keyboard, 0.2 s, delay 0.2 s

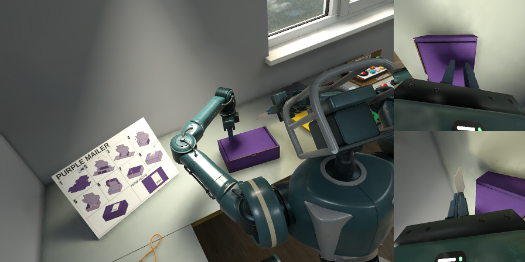R 186 724 985, -40 63 66, 21 77 -61, 0. L 1 780 930, 1 100 0, 2 0 100, 22. Base. Camera 1698, -12 61 78, 98 19 0

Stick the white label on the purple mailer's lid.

R> a38 s34 e2
